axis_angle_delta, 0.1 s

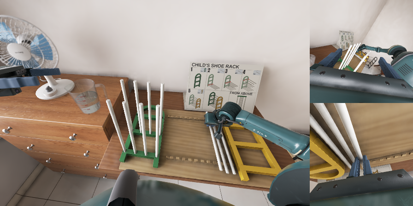R 462 -387 47, 39 -12 -91, 32 95 1, 10. L 462 224 410, 6 -100 -7, -95 -8 29, 110. Base. Camera 111 -15 582, 73 -14 -67, -19 -98 0

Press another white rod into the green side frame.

right position: 0.4 0.0 1.0; rotation: 0.75 0.37 -0.55 9.0; gripper: 0.0
left position: 0.0 0.0 0.0
